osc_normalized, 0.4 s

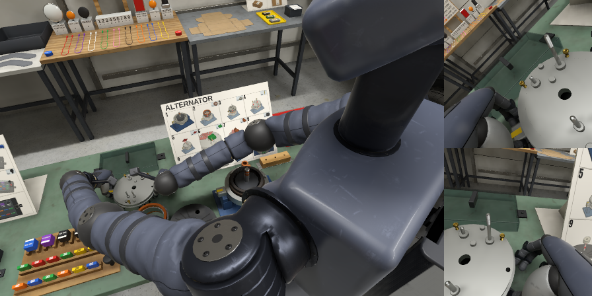R 588 127 20, 28 33 -90, 65 -76 -7, 35, tips 15 22 124, 24 73 125, 6 72 125, -10 40 66, -21 39 60. L 704 256 18, -1 -1 -100, -76 65 0, 21, tips 15 -24 124, 24 -60 127, 5 -61 124, -10 -43 56, -22 -42 51. Base. Camera -12 299 804, 54 -45 -71, -67 -74 -4

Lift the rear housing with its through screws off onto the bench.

[-0.050, -0.057, 0.001, 0.000, 0.000, 0.000, 0.37, -0.009, -0.003, 0.003, -0.006, 0.006, 0.000, 0.000, 0.000, 0.000, 0.000, 0.000, 0.000, 0.000, 0.000, 0.000, 0.022, 0.029, 0.000, 0.000, 0.000, 0.000, 0.43, -0.013, 0.292, 0.120, 0.032, -0.194, 0.076, -0.001, -0.123, 0.052, 0.000, 0.000, 0.000, 0.000, 0.000, 0.000, 0.000, 0.000, 0.000]
